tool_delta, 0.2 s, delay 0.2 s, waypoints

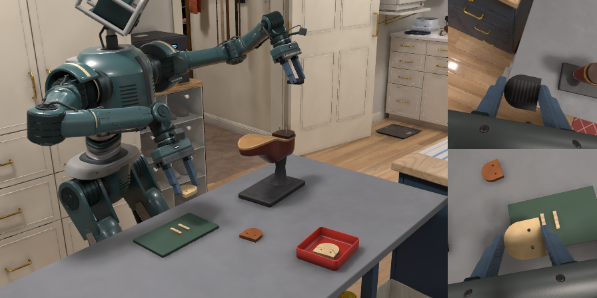R -120 575 1285, 36 88 -32, -68 1 -73, 55. L 236 392 1741, 38 88 -29, -62 0 -79, 48. Base. Camera 687, -1 34 94, 100 3 0

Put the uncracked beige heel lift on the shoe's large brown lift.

R496412444499500501490 L499498500501499500490 B500500500
